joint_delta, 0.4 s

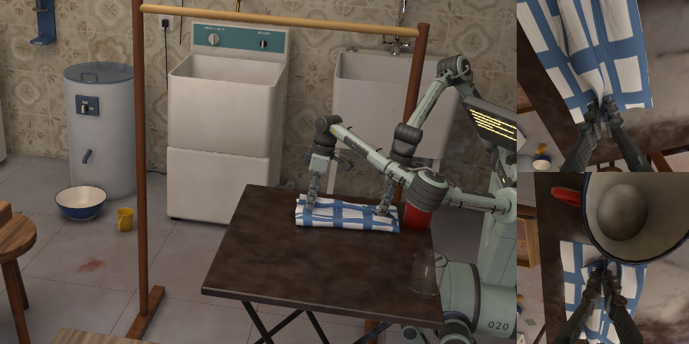R joints 142 -11 -120 85 -38 65 -109, 460 164 803, 15 1 -99, 0 100 1, 4. L joints 106 30 -91 71 95 -98 41, 668 178 808, 12 5 -99, -1 100 5, 5. Torso joints 133. Camera 584 1843 1664, 13 -90 -42, -98 -17 6

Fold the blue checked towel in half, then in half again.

R498494498495501513497508 L499500500499499501499502
